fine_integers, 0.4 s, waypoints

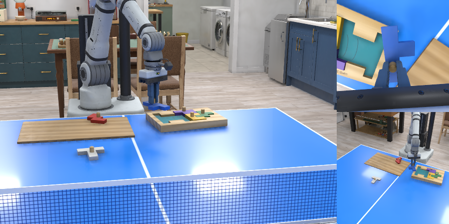R 477 214 136, -1 0 -100, 61 -79 0, 13. Camera 2318 -30 581, -95 16 -26, 16 99 0
47688,21434,13580,-29734,-10101,104,1342

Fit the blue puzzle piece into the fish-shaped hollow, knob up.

42763,31816,12031,-31052,-3972,146,42
